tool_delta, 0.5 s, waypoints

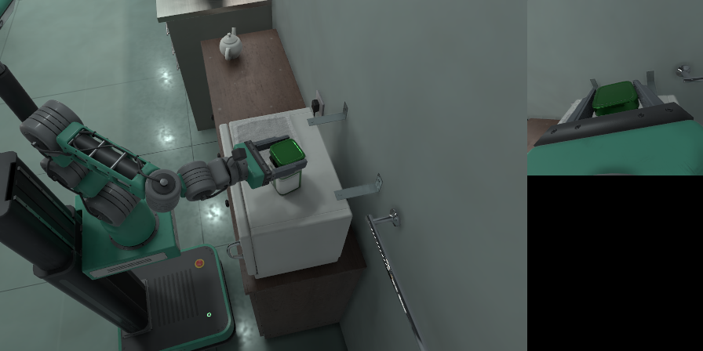R 38 750 593, 86 22 46, 47 4 -88, 77. Camera 2020, -4 82 57, 100 5 0

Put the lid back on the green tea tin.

R498500501499499494490
